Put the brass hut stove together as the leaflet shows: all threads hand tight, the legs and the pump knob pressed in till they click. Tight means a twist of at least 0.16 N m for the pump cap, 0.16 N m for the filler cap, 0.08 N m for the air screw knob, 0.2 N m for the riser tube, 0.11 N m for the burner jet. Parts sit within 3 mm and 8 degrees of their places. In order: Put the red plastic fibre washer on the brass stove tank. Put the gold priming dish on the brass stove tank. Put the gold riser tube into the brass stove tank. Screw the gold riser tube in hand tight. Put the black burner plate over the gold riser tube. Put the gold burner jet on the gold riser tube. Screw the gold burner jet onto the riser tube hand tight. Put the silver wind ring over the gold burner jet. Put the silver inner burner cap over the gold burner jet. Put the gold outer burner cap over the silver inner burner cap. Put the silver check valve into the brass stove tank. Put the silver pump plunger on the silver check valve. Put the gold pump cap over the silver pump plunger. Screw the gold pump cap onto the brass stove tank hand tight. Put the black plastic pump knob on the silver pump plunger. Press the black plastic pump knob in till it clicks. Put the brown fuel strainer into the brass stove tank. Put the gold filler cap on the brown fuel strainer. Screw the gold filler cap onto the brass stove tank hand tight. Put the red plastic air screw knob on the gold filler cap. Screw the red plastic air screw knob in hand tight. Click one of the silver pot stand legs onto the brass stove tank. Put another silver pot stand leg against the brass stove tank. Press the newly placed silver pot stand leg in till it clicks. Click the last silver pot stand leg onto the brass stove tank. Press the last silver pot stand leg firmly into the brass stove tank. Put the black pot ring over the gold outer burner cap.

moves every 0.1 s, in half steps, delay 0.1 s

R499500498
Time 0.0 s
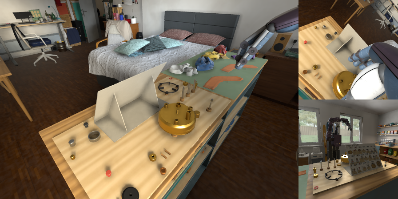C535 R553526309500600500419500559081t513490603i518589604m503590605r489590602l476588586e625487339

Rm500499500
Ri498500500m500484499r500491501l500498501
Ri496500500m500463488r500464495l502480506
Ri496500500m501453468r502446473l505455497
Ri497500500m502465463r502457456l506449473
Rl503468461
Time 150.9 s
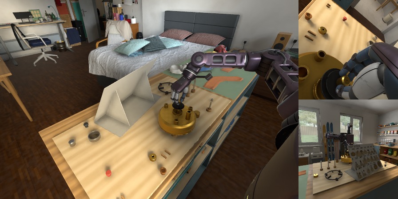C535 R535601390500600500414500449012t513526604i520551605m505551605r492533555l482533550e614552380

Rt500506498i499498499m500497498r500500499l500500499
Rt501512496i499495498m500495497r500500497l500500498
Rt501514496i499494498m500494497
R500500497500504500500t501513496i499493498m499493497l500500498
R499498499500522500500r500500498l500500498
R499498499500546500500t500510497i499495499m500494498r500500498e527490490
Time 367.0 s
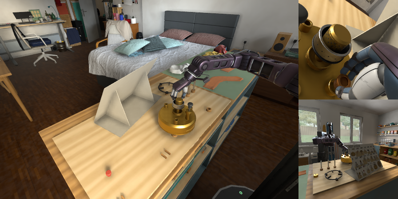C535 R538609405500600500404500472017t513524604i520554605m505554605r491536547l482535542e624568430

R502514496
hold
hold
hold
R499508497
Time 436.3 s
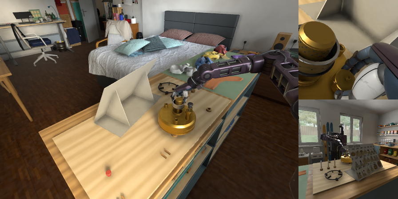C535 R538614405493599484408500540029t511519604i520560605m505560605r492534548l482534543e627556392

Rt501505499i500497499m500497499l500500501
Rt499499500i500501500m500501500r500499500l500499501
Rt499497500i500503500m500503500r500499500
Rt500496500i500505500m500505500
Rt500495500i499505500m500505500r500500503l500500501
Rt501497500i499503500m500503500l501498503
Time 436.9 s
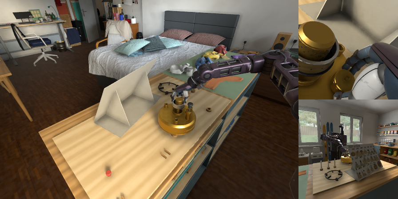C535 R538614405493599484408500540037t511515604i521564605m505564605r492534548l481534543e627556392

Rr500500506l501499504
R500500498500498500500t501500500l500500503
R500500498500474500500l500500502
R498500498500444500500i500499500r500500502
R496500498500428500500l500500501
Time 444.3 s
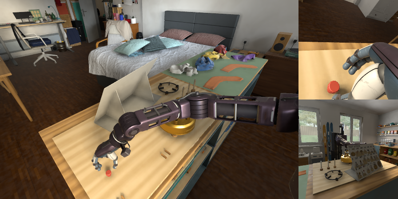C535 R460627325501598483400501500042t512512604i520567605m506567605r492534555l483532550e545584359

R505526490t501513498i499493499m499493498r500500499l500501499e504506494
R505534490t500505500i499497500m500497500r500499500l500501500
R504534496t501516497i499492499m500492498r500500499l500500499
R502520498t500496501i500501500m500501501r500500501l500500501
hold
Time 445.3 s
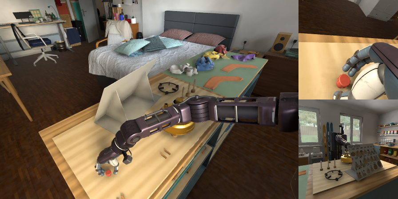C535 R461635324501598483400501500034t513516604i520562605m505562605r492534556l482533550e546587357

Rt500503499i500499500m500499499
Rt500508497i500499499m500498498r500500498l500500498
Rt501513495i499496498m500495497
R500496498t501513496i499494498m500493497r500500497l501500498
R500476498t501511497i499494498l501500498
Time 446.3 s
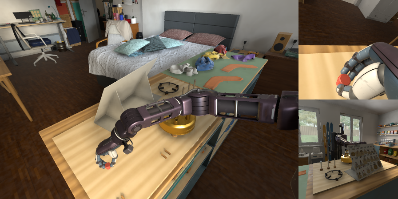C535 R463620324501598483400500499013t513527603i520554604m505553605r492534551l482533546e547581362

R584408528500494500500e551458567
R595416535e563464568
R597432543500494498500i499494499m500494498r500501498l500501499e575458569
R600438551500492498500e585450568
R602446559500492498500
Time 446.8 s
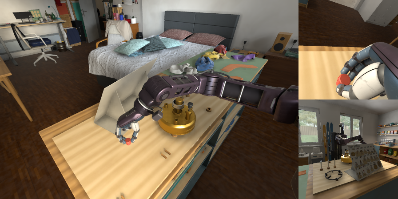C535 R484596333500599483400499495013t513528604i519554604m505553605r492534549l482533544e562569379

R603454567500494498500
R600460575500492498500
R594468580500492498500r499501499l500501499
R588476586500492498500
R585482592500492498500
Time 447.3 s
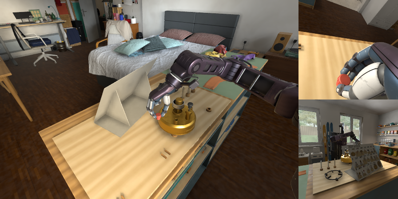C535 R510585351501599483401499489013t513527604i519554605m505552605r492535547l482534543e589562393

R577490601500492498500
R572498607500492498500
R562508610500492498500
R552518611500492498500
R542532611502494498500
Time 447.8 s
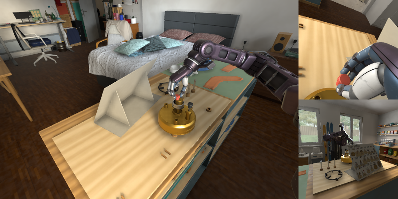C535 R531583378503598483402500482013t513527604i519554605m505552605r491535547l482535543e615559394

R534548610502494500500
R522566589
R513578565502496500500t500511497r500501500
R505572536
R501554510
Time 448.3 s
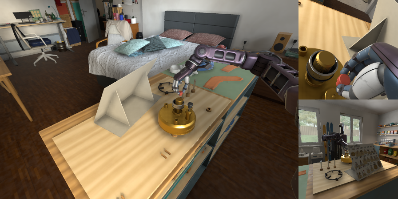C535 R539598404504598483403500477013t513527604i519554605m505552605r491536547l482535543e620559393

R500528498t500513496i499493498m500493498
hold
R500500498
hold
hold
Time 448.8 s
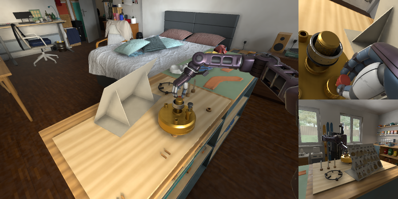C535 R539605406504599483403500476013t512527604i519553605m505552605r491536547l482535542e619560394

hold
R498500496
hold
R498500496
hold
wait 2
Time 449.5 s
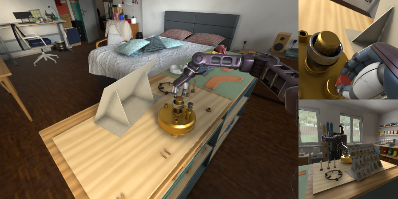C535 R539605406504599483403500476013t512527604i519553605m505552605r491536547l482535542e619560394

R498500496502500502500
R496502494504500502500
R498508494
R500512496
R500510498
Rt502513496m500493497
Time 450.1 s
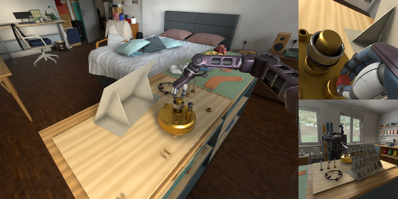C535 R538607405503599485403500476013t512527604i519553605m505552605r491536547l482535542e619560394

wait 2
Rt501507498i500497499m500497499
Rt499500500i500501500m500500501
Rt500498500i500502500m500502500
Rt500496500i500504500m500504500
R500500498t500495499i500506500m500507499r500500501l500500501
Rt501495500i500503501r500497503l500498504
Rt501497500i500502500m500503500r500499504l500499503
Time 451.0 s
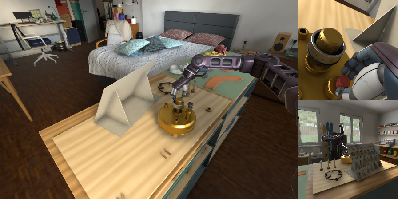C535 R538608405503599485403500476022t512522604i519557605m505556605r491536547l482535543e619560394

Rr500499503l501499505
R500500498r500501504
R500502500498500498500l501499503
R500502500496500498500m501500500l500499502
Rr500500502l500500501
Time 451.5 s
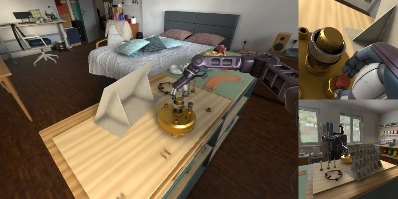C535 R538608405503599485403500476027t512519604i519559605m505559605r492535553l482533548e619560394

Rl500500501
hold
Rr500499501
Rt500504500i500497500m500495500
hold
Rt500504500i500497500m500495500
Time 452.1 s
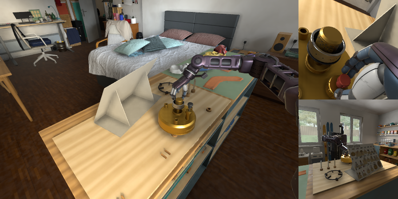C535 R538608405504598483403500476026t512520604i519558605m506558605r492534555l482533550e619560394

Rt500504501i500497501m500495500
Rt500503500i500497500
Rt500504500i500496500m500499500
R500500498t500503499i500499500m499497499
Rt501508498i500497499m499495498r500500498l500500498
Rt501510496i500496498m499494497l501500498
Rt501510497r500500497
R500498496500510500500t501510497i499495499m500494498l501501498
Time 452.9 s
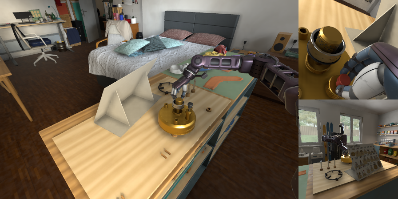C535 R538608405504598483403500476014t513526604i520553605m505552605r492534554l482533549e619561394

R500498496500528500500r500500498l501500498
R502498496500550500500r500500498l500500498
R502500496500572498500
R502500496500584500500t501511497r500500498l500500498
R502500496500586500500t502513496i499494498m500494497r500500498
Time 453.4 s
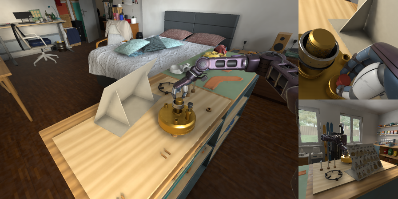C535 R538608405499598483401501511013t512526604i520553605m505551605r492534551l482533546e625557392

R502500494500586500500t502515496i499493498m500492497r500500498l500501498
R502500496502588500500r500501498
R500500496502586502500
R500500496502576502500l500501499
R498498498500556500500
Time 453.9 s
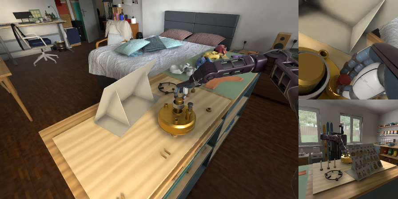C535 R539608405487599489438500578012t512527604i520553605m505552605r492534548l482534544e627556392

R498498498500528500500t503513496r500501499
hold
Rt503513496i499495498m500494497
Rt503510497i499496499m500495498r499501499
Rt501506498i499498499m500497499
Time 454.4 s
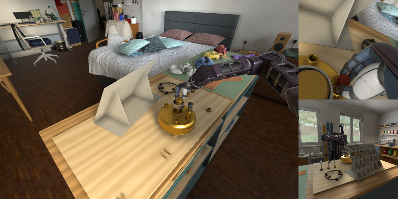C535 R539608405484598493459500591013t512526605i520553605m505551605r491536547l482535543e623558393

R498500498t500501500i500499500m500499500r500499500
Rt500498500i500502500m500502500r501499500
Rt500497500i500504500m500504500
Rt500494500i500507500m500508500r500500501l500500501
Rt501495500i500505500m500508500r499501504l500499503
Rm500504500r500499505
Rt501499500r500499503l501499504
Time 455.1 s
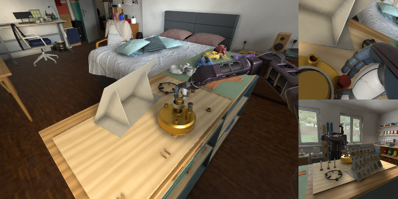C535 R538608405484598493459500591027t512520605i520559605m505560606r492535550l482534545e623558393

R500500498500490498500r500498503l500500503
R500500498500468498500r500499503
R500498500500444500500
R500498500500424500500l500500501e532490494
R500498500500412500500r500501501l501499502
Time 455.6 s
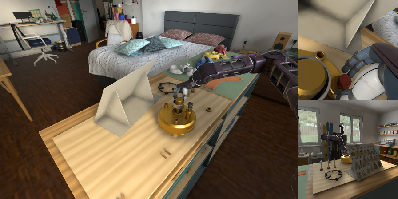C535 R539609405488599489435501576028t512519605i520559605m505560606r492533554l481534548e626556392

R496498500500412502500
R496500502500412502500
R496498500500412500500
R496498498500406500500
R496498496500400500500
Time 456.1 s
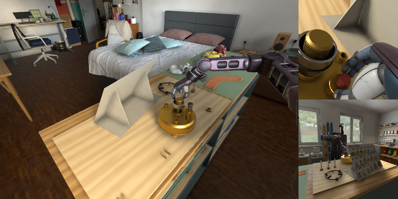C535 R539608405500599483400501505028t512519605i520559605m505560606r492534555l482533550e625557392

R494498496500404502500
R496498494500418500500
R500500494500450500500
R500500496
hold
